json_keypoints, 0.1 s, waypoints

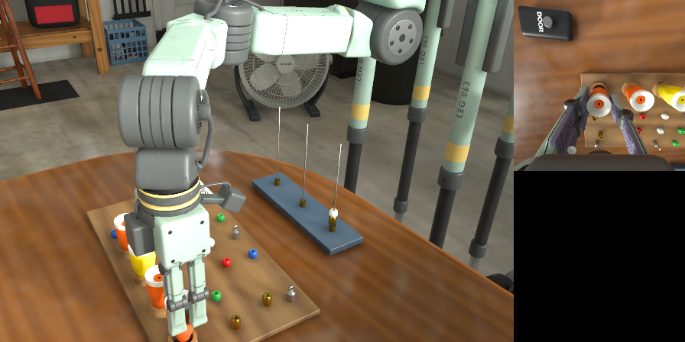R 825 236 836, 0 -1 -100, -11 -99 0, 34. Base. Camera 1004 630 1258, -52 -70 -49, -80 59 1
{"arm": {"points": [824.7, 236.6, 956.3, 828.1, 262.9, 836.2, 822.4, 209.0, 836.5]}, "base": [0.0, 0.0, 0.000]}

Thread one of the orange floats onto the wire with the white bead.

{"arm": {"points": [817.6, 234.0, 974.4, 820.6, 260.0, 854.6, 815.8, 209.3, 854.3]}, "base": [-0.7, -0.2, 0.000]}
